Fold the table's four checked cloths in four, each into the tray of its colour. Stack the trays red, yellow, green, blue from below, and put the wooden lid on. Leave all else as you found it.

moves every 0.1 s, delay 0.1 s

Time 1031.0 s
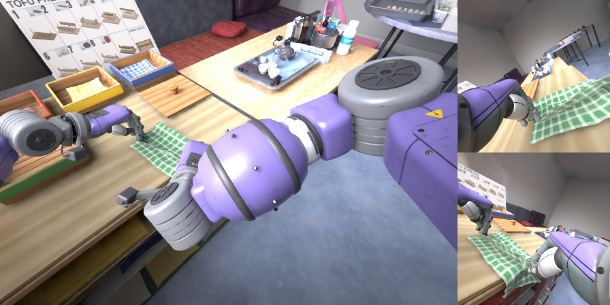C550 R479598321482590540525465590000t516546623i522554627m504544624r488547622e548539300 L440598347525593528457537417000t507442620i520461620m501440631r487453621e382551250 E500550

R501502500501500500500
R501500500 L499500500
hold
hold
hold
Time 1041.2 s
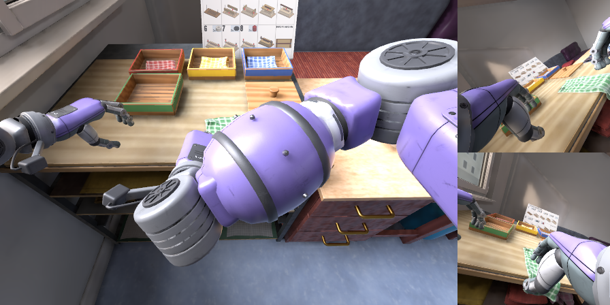C550 R482585315482589542525463590043t515518625i521576626m504576626r487576622e552534301 L437584336528589536460545420044t515482624i521423625m504423625r487424622e382562234 E500550

R551503504e547491491 L537499484515497493500t500508500
R545503503501501499500e545493490 L534500484515497493500
R539503502502501500500e539494489 L533501484515497493500
R528504500503501500500 L529501486515497494500
R519505500503501499500 L527502487514497494500
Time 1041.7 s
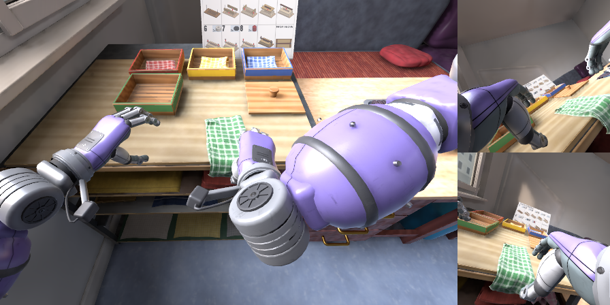C550 R508586316483588545526460588070t515504625i521589626m504589626r487590622e575530296 L457583328536571561472571435070t515496624i521411625m504411625r487410621e396584221 E500550

R511506499507499499500 L525503488512497495500
R507506498512496499500 L523504489509498496500
R505507496515494499500e502520497 L523505488508499496500
R504508496516494498500e504526496 L522506488507499497500
R504510496516495499500e504529494 L521508489507498497500
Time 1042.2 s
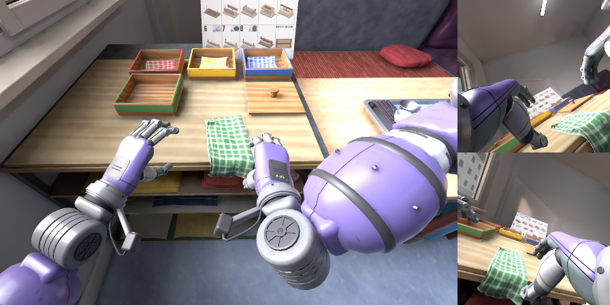C550 R513589316482579559521444580070t515504625i521590626m504589626r487590622e579535294 L469584322538555575481584448070t515496624i521411625m504411625r487410621e415596210 E500550

R503511496516494499500e504527493 L521510489508498497500
R503512496516494499500e505526492 L520513489508499496500
R503513496516494499500e506526491 L519515490507499496500
R503513496516494499500e506525490 L518515491507499497500
R503514496516494499500e506525488 L518516491507499497500
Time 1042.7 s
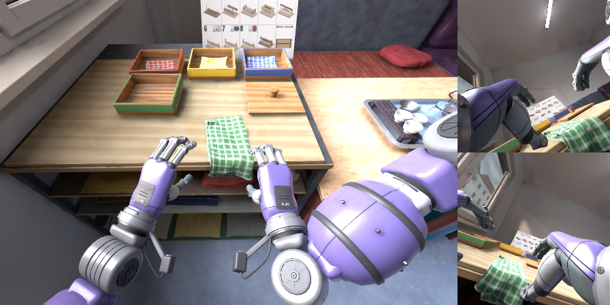C550 R515594314477560577512423563070t515504625i521590626m504589626r487590622e582549290 L479590317538542582488591460070t515496624i521411625m504411625r487410621e427599201 E500550

R503515495516494499500e505525487 L516518491507499497500
R502516495516494499500e505524487 L515519491507498497500
R502516495515494499500e504523487 L513520491507498497500
R502517495515494499500e503523486 L512521492507499496500
R502518495515494499500e502523485 L510523493507499496500
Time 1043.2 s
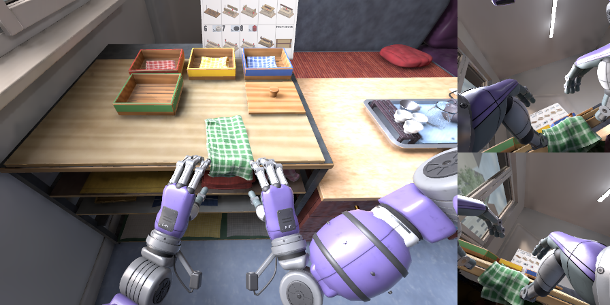C550 R516601312470537588504408540070t515504625i521590626m504589626r487590622e584561284 L487599312538528588494596472070t515496624i521411625m504411625r487410621e434600198 E500550

R501519496516494499500e500523485 L509523493508498497500
R501516496513495500500e499520487 L506520494507498498500
R501512497509496500500e498514490 L503515496504499498500
R500507498505498500500e499507495 L502509498502500499500
hold
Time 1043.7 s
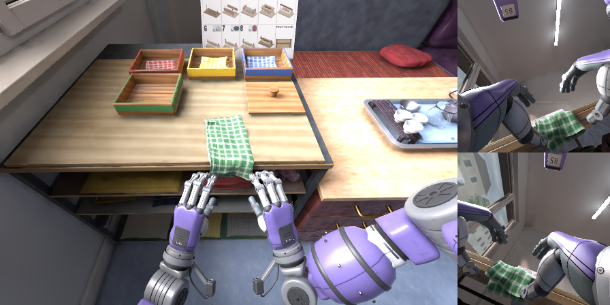C550 R516608310462517591500402518070t515504625i521590626m504589626r487590622e584572277 L490608309537517592500598482070t515496624i521411625m504411625r487410621e438602200 E500550

hold
hold
hold
Re508504491
Re517510479
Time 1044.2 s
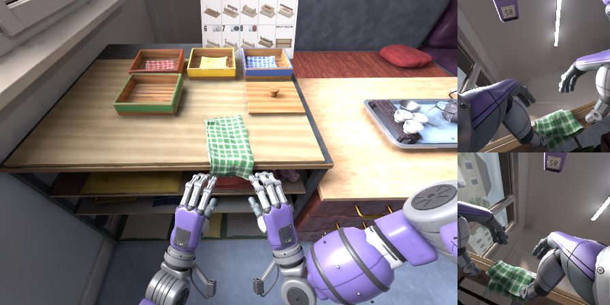C550 R516609310462516591500402518070t515504625i521590626m504589626r487590622e584573277 L491609309537516592500598483070t515496624i521411625m504411625r487410621e438602201 E500550

Re521514471
Re519514470
Re516513469
Re513513469
Re510513469
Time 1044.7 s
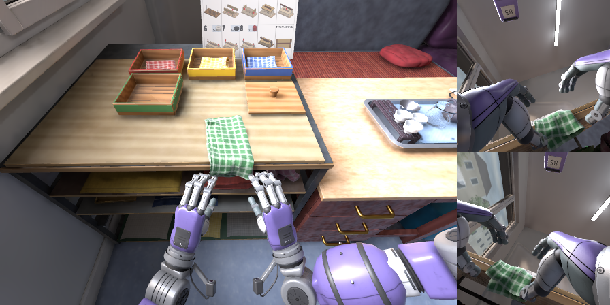C550 R516609310462516591500402518070t515504625i521590626m504589626r487590622e592579264 L491609309537516592500598483070t515496624i521411625m504411625r487410621e438603201 E500550

Re508513469
Re506513469
Re503513469
Re501512469
Re499512470
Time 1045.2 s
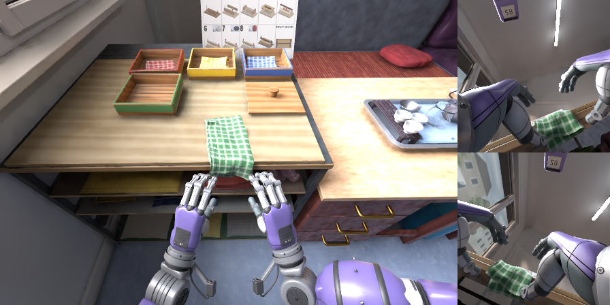C550 R516609310462516591500402518070t515504625i521590626m504589626r487590622e596586247 L491609309537516592500598483070t515496624i521411625m504411625r487410621e438603201 E500550

Re497512470
R500499500e495512470
Re492511470
Re490511470
Re491509476
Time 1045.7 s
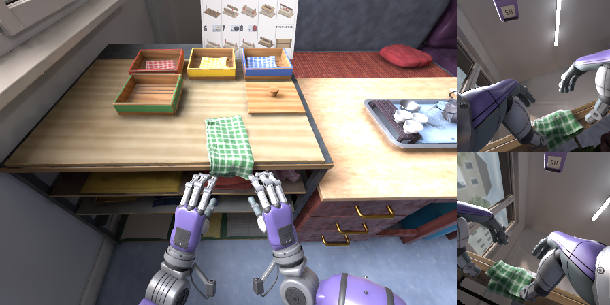C550 R516609310462516591500402518070t515504625i521590626m504589626r487590622e594592232 L491609309537516592500598483070t515496624i521411625m504411625r487410621e438603201 E500550

hold
R500500500
hold
hold
R500502501504500500500t500499500i500501500m500502500r500501500 L502503501503500500500t500501500i500499500m500499500r500499500
R500505502508500500500t500493500i500507500m500507500r500507500 L504507502507500500500t500506500i500493500m500493500r500493500
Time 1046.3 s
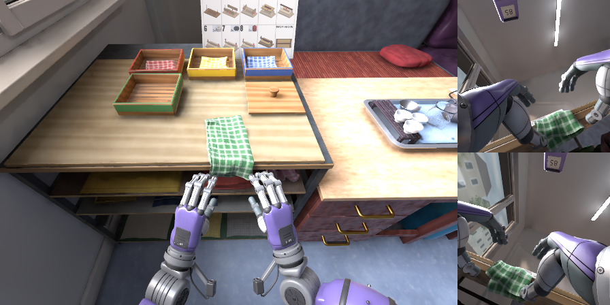C550 R516608310462516591500402518070t515504625i521590626m504589626r487590622e591594226 L491608309537516592500598483070t515496624i521411625m504411625r487410621e438602201 E500550

R500508503512500500500t500492500i500508500m500508500r500508500 L506511504512500500500t500508500i500492500m500492500r500492500
R500510505515500500500 L507513506515500500500
R499511506516500500500 L508512507516500500500
R498510507516500500500 L507511508516500500500
R498508508516500500500 L506510509516501500500
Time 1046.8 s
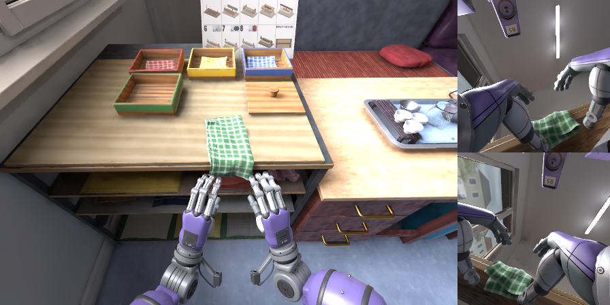C550 R516612312462496592500400496086t515496625i521597626m504597626r487598622e584598232 L494613312537497593500600504086t515504624i521403625m504403625r487402621e443606212 E500550

R498506508515500500500e476504526 L505508510515501500500
R499503510511500500500 L504504511511500500500
R499501512506500500500 L503502512506500500500
R498501513503500500500 L501501513503500501500
R497500515 L501500515
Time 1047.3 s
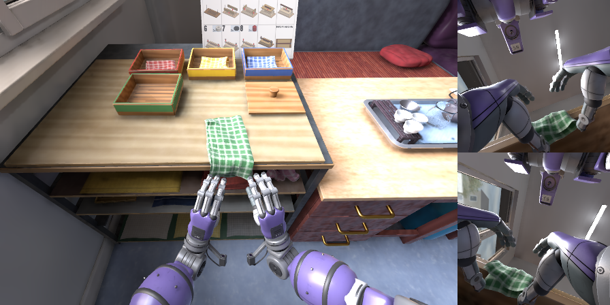C550 R515614316462476589500403474087t515496624i521598626m504597626r487598622e573600243 L496615316537476590501597526086t515504624i521403625m504403625r487402621e450607230 E500550

R497501517e492497517 L501500517
R497500517500500500500e491496518 L501501517500500500500
R498500516501500500500 L500501516501500500500
R498500514t500502500i500498500m500498500r500498500 L500500513t500497500i500503500m500503500r500504500
R498500510501500500500t500504500i500496500m500496500r500496500 L501500510501500500500t500495500i500505500m500505500r500506500
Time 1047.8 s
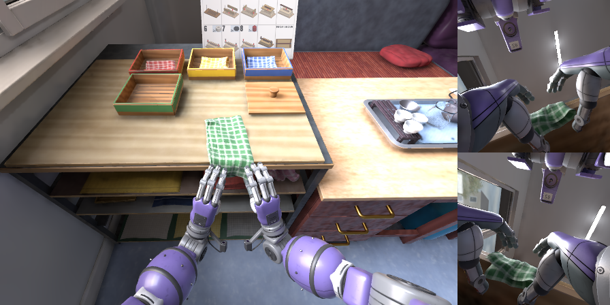C550 R514614325462473589500404471087t515496625i521598626m504597626r487598622e567599251 L496616325537474589500596528086t515504624i521403625m504403625r487402621e453605240 E500550

R499500507t500504500i500496500 L500500507m500505500r500506500
R499499503t500504500i500496500m500496500r500496500 L500499504t500495500i500505500m500505500r500505500
R500498501t500504500i500496500m500496500r500496500 L500497501t500499500i500501500m500501500
R500495501t500504500i500496500m500496500r500496500 L500494500t500490501i500505501m500503500
R500494500t500509500i500495500 L500493500t500498500i500502500m500501500
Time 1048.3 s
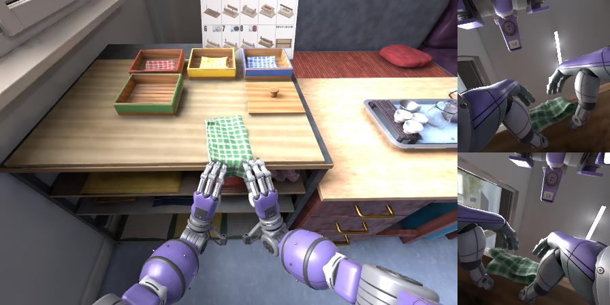C550 R513613328462473588500404471076t515501625i521592626m504592626r487593622e565599254 L497615328537473589500596529074t515498624i521409625m504409625r487410621e454604244 E500550

R500492500t500501500i500499500 L500491500t500493500i500504500m500502500
R500492500t500506500i500497500m500497499 L500490500t501486500i499508500m500505500r500505500
R500492500t500497500i500501500m500500499 L500491500t500502500i500499500m500501500r500500501
R500494500 L500494500m500499500r500499500
L500497500
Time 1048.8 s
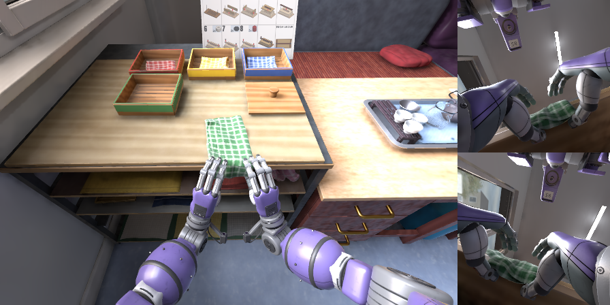C550 R514610328462473588500404471065t515508625i521587626m504588625r487590622e569598253 L497610328537473589500596529056t515486625i521416626m504413625r487413621e452605240 E500550

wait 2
Rm500500501
hold
R500500499t500504500i500496500m500496501r500496500 L500500499t500497500i500503500m500504500r500504500
R501500498m500496500 L500501498
R501501496i500497500 L500501496i500503500
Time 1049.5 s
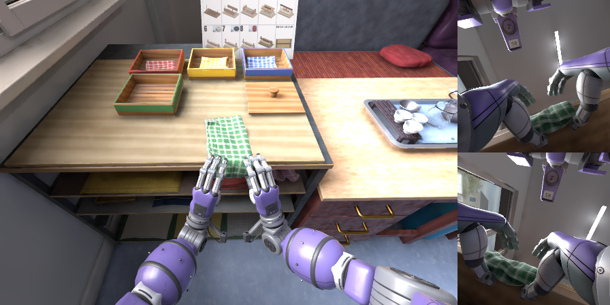C550 R513609328462473588500404471070t515504625i521589626m504589626r487590622e569598253 L497610328537473589500596529069t515495625i521411626m504411625r487410621e452605240 E500550

R501501493499500500500t500507500i500497500m500498499r500494500 L500501493499500500500i500501500m500501500r500504500
R501501492t500501500i500498500m500498500r500498500 L500501492498500500500t501487499i500507499m500504499r500505500
R502500492498501499500t500503500i500496500m500495500r500495500 L500500492498500500500t500498500i500504500m500505500
R501500492496501499500t500503500i500496500m500495500r500496500 L501499492497500500500t500497500i500505500m500505500r500504500
R501500491494500500500i500496500m500496500 L501499492495500500500t500495499i500504500m500502500r500505500
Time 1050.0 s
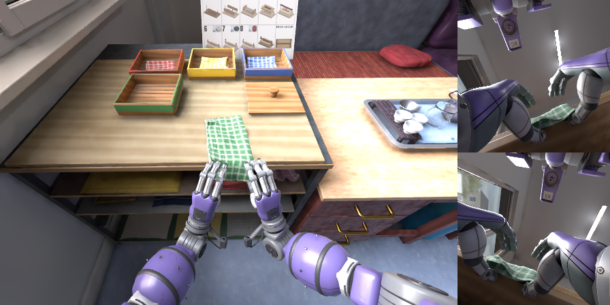C550 R514609325462474589500404472058t515510625i521583626m504584625r487583622e572598250 L497610325537475589500596527053t515486625i521419625m504417625r487418621e451606235 E500550

R501498492493500500500t500504500i500495500m500495500r500495500 L501498492493500500500t501481497i500511499m500504499
R501496494493500500500t500504500i500495500m500495500r500495500 L500495494492500500500t500498500i500504500m500504500r500504500
R501494496492500500500t500509500i500495500m500490500r500495500 L500493496491500500500t500498500i500505500m500509500r500505500
R500491497491500500500t500509500i500495500m500495500r500494500 L500491497491500500500t499500501i500504500m500506501r500505500
R501490498490500500500t500504500i500494500m500495500r500494500 L501490498491500499500t500497500r500505500
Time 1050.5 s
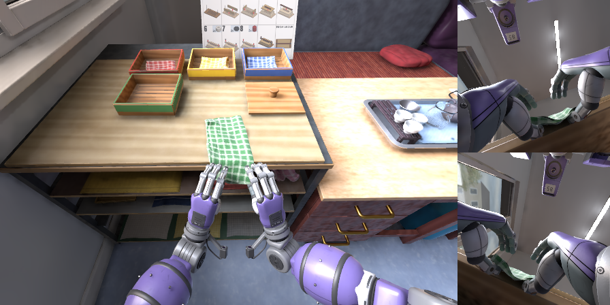C550 R514608321462486592500401484044t515517625i521576626m504575625r487576622e580597245 L497609322537486592500599515040t515480624i521426625m504424625r487424621e447607225 E500550

R501491499490500500500t500504500i500495500m500497500 L500490499490500499500t500497500m500504500r500504500
R500492500491500500500t500508498i500495499m500496499r500494500 L500491500491500500500t500496500i500502500m500502500r500506500
R500494500492500500500t500502500i500498500m500499500r500499500 L500493501492500500500t501487498i500507499m500504499r500506500
R500496500495500500500 L500496501495500500500t500499500i500500501m500501500r500501500
L500498500t500493498i500504499m500504499r500504500
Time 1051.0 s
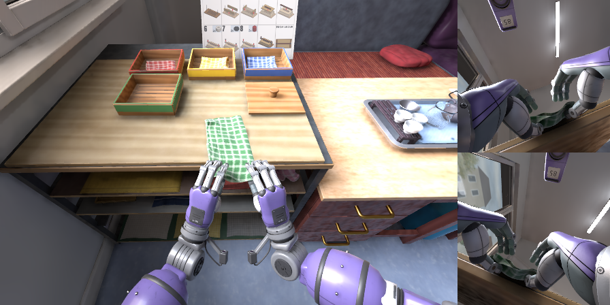C550 R515604321463502593500400501027t515527624i521569625m504569625r487568622e587594240 L497605321537501593500600498027t515473624i521432625m504430625r487433621e445606216 E500550

Rt500499500 Lt499506501i500497500m500499500r500497500
Li500498500
Lm500498501
hold
hold
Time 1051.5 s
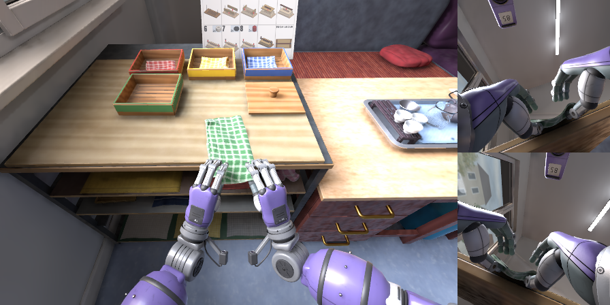C550 R515604321463503593499400503030t515524624i521569626m504569625r487569622e588594240 L497604321537503593500600497028t515474624i521432625m504431625r487431621e445606215 E500550

Rt500502500i500497500m500498500r500497500 Lt500498500i500502500m500502500r500502500
Rt500505500i500494500m500495500r500494500 Lt500495500i500504500m500505500r500505500
Li500504500m500505500
Rt500505500i500494500m500495500r500494500 Lt500495500i500504500m500505500r500505500
Rt500504500i500494500m500495500r500494500 Lt500496500i500505500m500505500r500505500
Rt500504500i500494500m500495500r500494500 Lm500505500r500505500
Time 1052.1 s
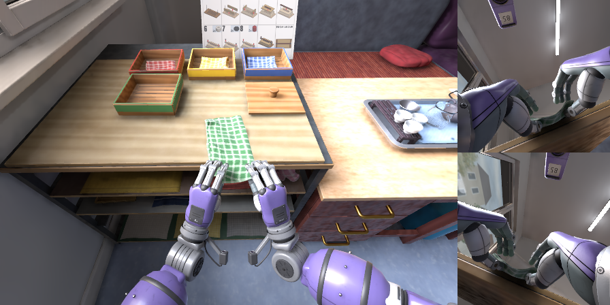C550 R515604321463503593499400503020t515529624i521563626m504564625r487563622e588594240 L497604321537503593500600497020t515470624i521435625m504436626r487436621e445606215 E500550

Rt500504500i500494500m500495500r500494500 Lt500496500i500505500m500505500r500505500
Rt500504500i500494500m500495500r500494500 Lt500496500i500505500m500506500r500505500
Rt500505500i500493500m500495500r500494500 Lt500496500i500505500m500506500r500505500
Rt500505500i500493499m500495500r500494499 Lt500496500i500505500m500506500r500505500
Rt500505500i500493498m500495500r500494499 Lt500496500i500505500m500506500r500505500
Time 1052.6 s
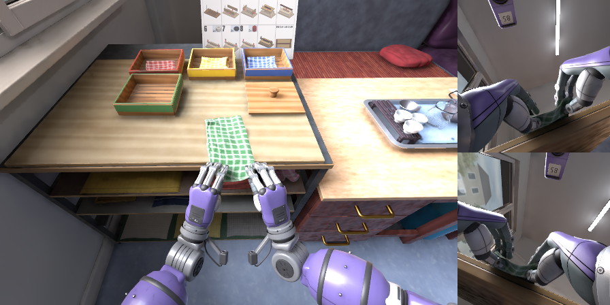C550 R515604321463503593499400503004t515536624i521553626m504556625r487553622e588594240 L497604321537503593500600497005t515464624i521443625m504445626r487444621e445606215 E500550

Rt500505500m500495500r500495500 Lt500496500i500505500m500506500r500505500
Rt500507500m500494500 Lt500496500i500506500m500506500r500505500
Rt500503499m500493499 Lt500495500i500506499m500505499r500505500
Rt501511497i500496499m500496498 Lt500493500i500507499
Rt503528488i499485494m501493495 Lt501489497i499506498m500504498
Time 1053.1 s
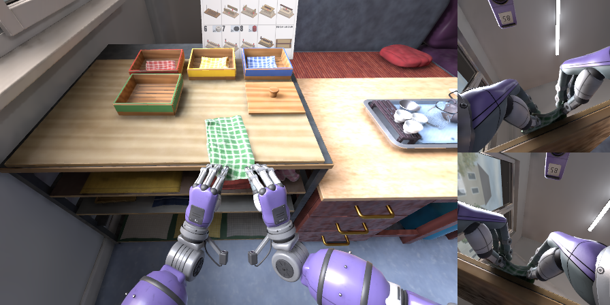C550 R515604321463503593499400503000t515537626i521550625m504549626r487547622e588594240 L497604321537503593500600497000t515463626i522448626m504451627r487451622e445606215 E500550

Rt505541478i497477488m501491493 Lt503473488i498516493m501509495
Rt506545474i495474486m501488493 Lt506458477i497524488m501514492
Ri493476487 Lt507453472i497526486m501515491
Lt507453473
Ri496473486
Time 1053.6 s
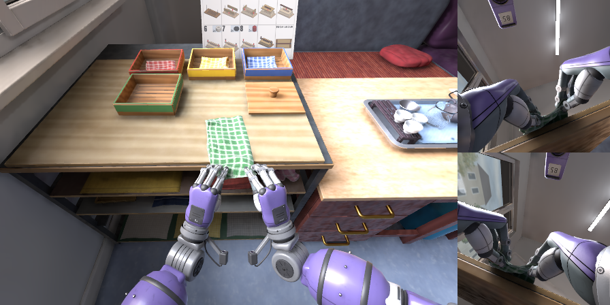C550 R515604321463503593499400503000t514541625i522551626m504550625r487547622e588594240 L497604321537503593500600497000t514462625i521450625m505451626r487453622e445606215 E500550

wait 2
R500495501497500500500 L499495502497500500500
R500489503494499500500 L499489503494500500500
R499483505490499500500 L499483504490500500500
R498479507487499501500 L500479506487500500500
R498475509486499501500 L499475508486500499500
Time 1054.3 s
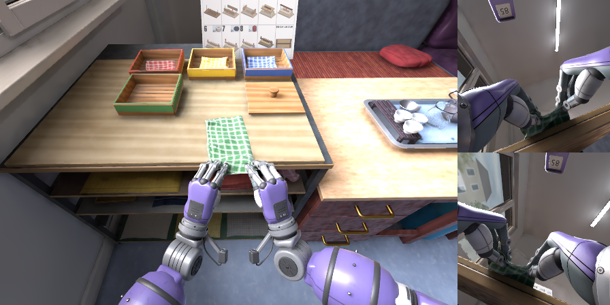C550 R514601322462510592499401511000t514541625i521551626m504550625r487547622e591592239 L497601323537510592500599489000t514462625i521450626m505451626r487453622e444606213 E500550

R499474510486499500500 L499474509486500499500
R499474511486499500500 L499474510486501500500m501515491
R500474511486499500500 L499474511486501500500
R500473513486499500500 L499473513486501500500
R500473515485499500500 L500473515485501500500
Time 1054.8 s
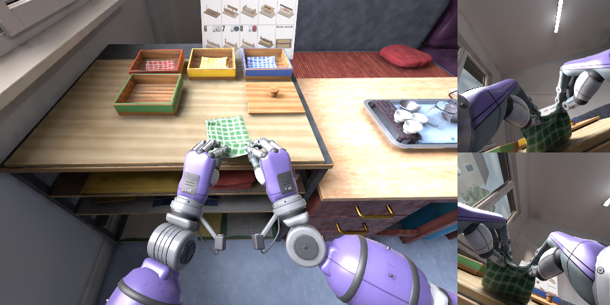C550 R514588327460533586500407536000t514542624i521551626m504550625r487547622e596589238 L497588327539533586500593464000t514462625i521450626m504451626r487453622e450606210 E500550

R500473516485499500500 L500473516485501500500e525502524
R500473517486499499500 L500474517486501500500e517502533
R500473518485499499500 L500473518486501500500e508501542
R500473519485499499500 L499473519485501500500e501499550
R500475517485498499500 L499474518485501501500e496495554
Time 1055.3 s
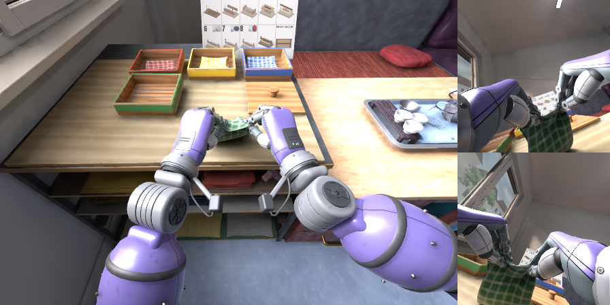C550 R514575335459554574499419558000t514542624i521551626m504550625r487547622e600580251 L497575335540554574499581442000t514462625i521450626m503451626r487453622e460607224 E500550

R500474518486498499500 L499473518486501501500e494491559
R500475517487498500500 L500475517487502501500e491487557
R500474517488498500500 L500475517488502500500e487482557
R500474518488498499500 L499474518489502501500e485477556
R500475518488498499500 L499475518489502501500e485473553
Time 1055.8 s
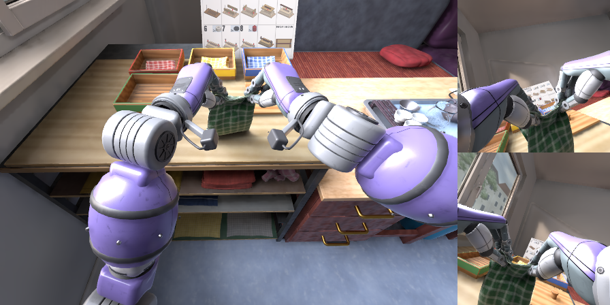C550 R513563343457568559496433574000t514542624i521552626m504550625r487547622e602565267 L497563343541569560497567425000t514461625i521450626m503451626r487453622e456601253 E500550

R500474519488498499500 L499474519488502501500e485468552
R499475518489498499500 L500475518489502501500e485465546
R500474518489498499500 L500473518489502500500e486462543
R500474517489498499500 L499474518489502500500e487461538
R500474516490498499500 L499474517490502501500e488461534
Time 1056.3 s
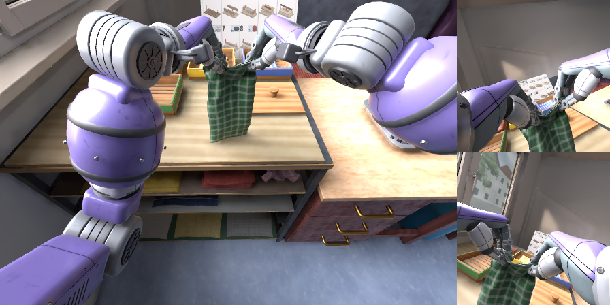C550 R514549353457580541492451587000t514543624i521552626m504550625r487547622e599550278 L497549353542581542493549413000t514461625i521450626m503451626r487453622e449585278 E500550

R500473517492498499500 L499473517492502502500e487459530
R500474517493498498500 L500474516493502502500e488459525
R499475516493498498500 L499475516493502501500e490460521
R499480512494499498500m502486492 L499480513494501501500e492468515
R500484509496500499500 L499484510496501501500e496475511
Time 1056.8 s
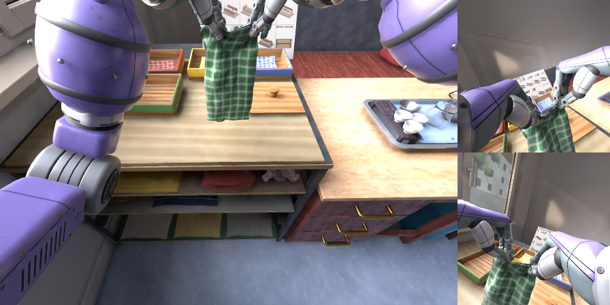C550 R513536361458587526487465593000t514543624i522552626m504550626r487547622e592538287 L497536361541587527489534407000t514461625i521450626m503451627r487453622e443564293 E500550

R501492505 L500492504e498488505
R501497502500500500500
hold
hold
hold
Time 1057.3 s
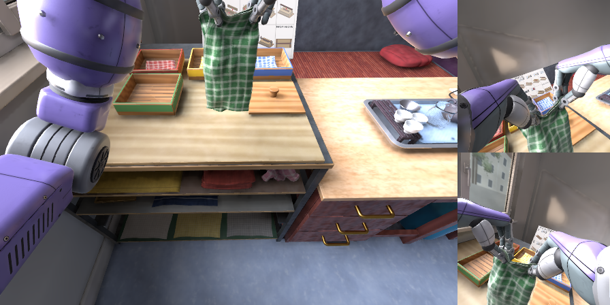C550 R514532363459588523486469594000t514543624i521553626m502550625r487547622e590534289 L496532363541588524488531406000t514461625i521450626m503451627r487453622e442557296 E500550

hold
R500500500
hold
hold
hold
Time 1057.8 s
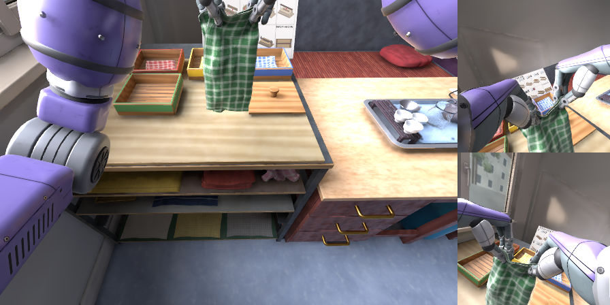C550 R513532363458588523486469594000t514543624i521553626m502550625r487547622e590534289 L496532363541588524488531406000t514461625i521450626m503451627r487453622e442557296 E500550

hold
hold
hold
hold
hold
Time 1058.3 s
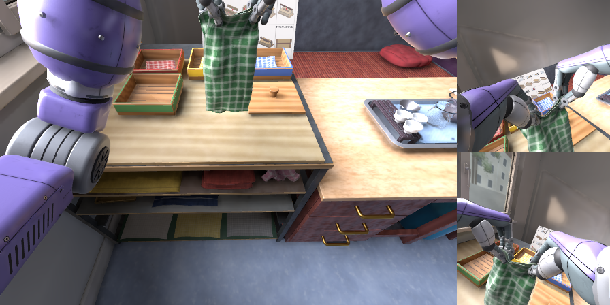C550 R513532363458588523486469594000t514543624i521553626m502550625r487547622e590534289 L496532363541588524488531406000t514461625i521450626m503451627r487453622e442557296 E500550

hold
hold
hold
hold
hold
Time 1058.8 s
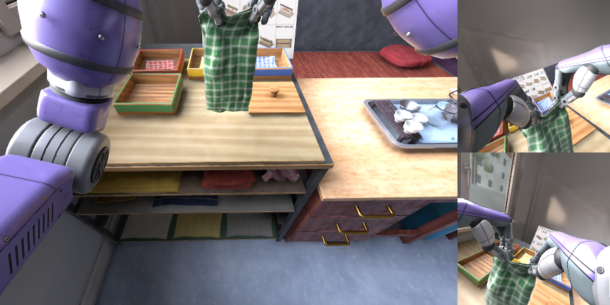C550 R513532363458588523486469594000t514543624i521553626m502550625r487547622e590534289 L496532363541588524488531406000t514461625i521450626m503451627r487453622e442557296 E500550

hold
hold
hold
hold
hold
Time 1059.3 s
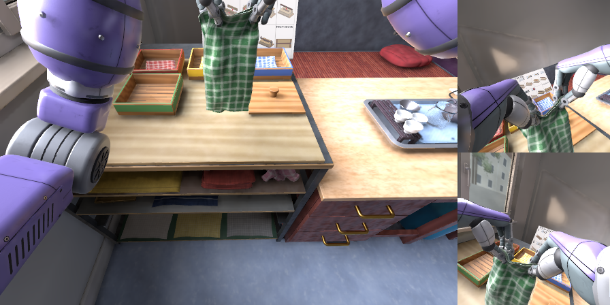C550 R513532363458588523486469594000t514543624i521553626m502550625r487547622e590534289 L496532363541588524488531406000t514461625i521450626m503451627r487453622e442557296 E500550

hold
B501501500
B503506501
B507513502
L498500501 B511521503
B514528503
B517532503
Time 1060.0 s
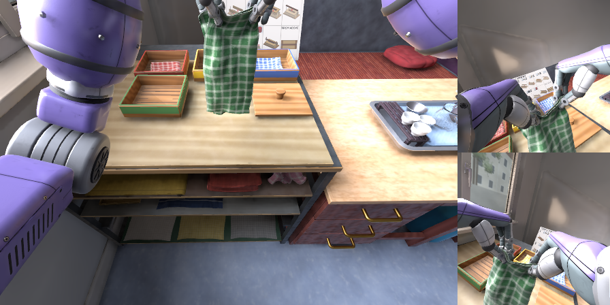C550 R513532363458588523486469594000t514543624i521553626m502550625r487547622e591534288 L496532363541588524488531406000t514461625i521450626m503451627r487453622e443557295 E500550

B518534504
B518534504
B516531504
B514527503
B511521503
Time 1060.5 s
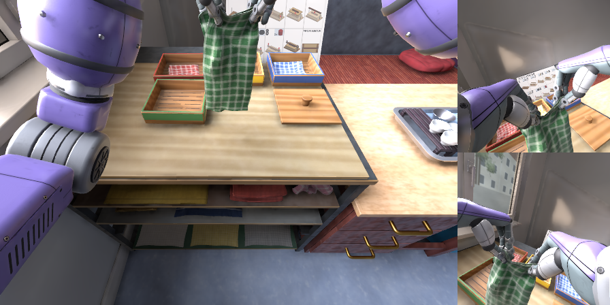C551 R514532363459588523486469594000t514543624i521553626m502550625r487547622e592534288 L496532363541588524488531406000t514461625i521450626m503451627r487453622e444557295 E500550

B507514502
hold
hold
hold
hold
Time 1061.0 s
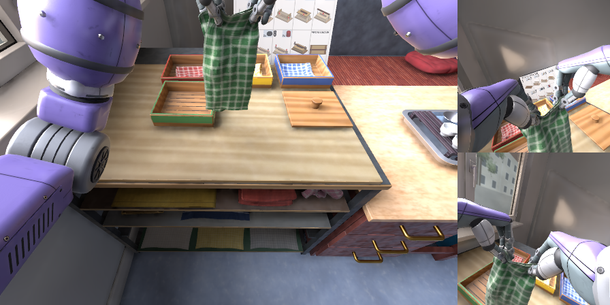C550 R513532363458588523486469594000t514543624i521553626m502550625r487547622e589534289 L496532363541588524488531406000t514461625i521450626m503451627r487453622e441557296 E500550

hold
hold
hold
hold
R499500500 L499500500
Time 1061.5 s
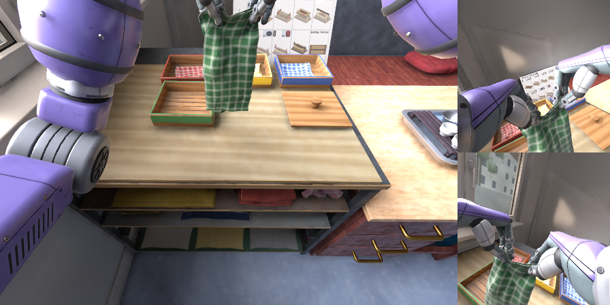C550 R513532363458588523486469594000t514543624i521553626m502550625r487547622e590534289 L496532363541588524488531406000t514461625i521450626m503451627r487453622e442557296 E500550

R494500502 L494500502
R488500504 L488501504e487498499
R480501506 L480501506501501500500
R475502507501500499500 L476501508
R473502508 L473501509
